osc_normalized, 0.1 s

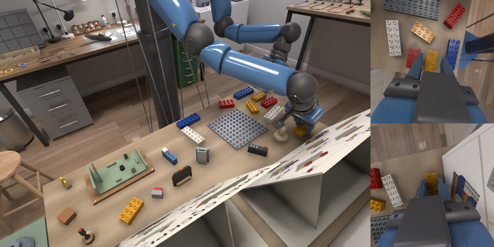R 660 -38 41, 13 50 -86, 97 -26 0, 30. L 443 69 59, -13 -48 -87, -97 26 0, 46. Base. Camera 729 -670 530, -54 52 -66, 74 67 -8

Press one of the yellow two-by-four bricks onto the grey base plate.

[-0.047, -0.050, 0.102, 0.000, 0.000, 0.000, 0.58, 0.000, 0.000, 0.000, 0.000, 0.000, 0.000, 0.01, 0.000, 0.000, 0.000]
